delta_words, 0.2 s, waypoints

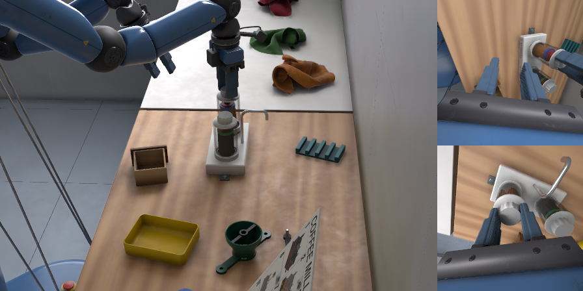R -15 874 1519, 0 100 0, 44 0 -90, 35. L -177 842 1573, 41 91 -3, 87 -40 -30, 38. Base. Camera 1831, -2 57 82, 100 4 0

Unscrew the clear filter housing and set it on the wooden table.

R up 1 close 10 L right 0 B500500500
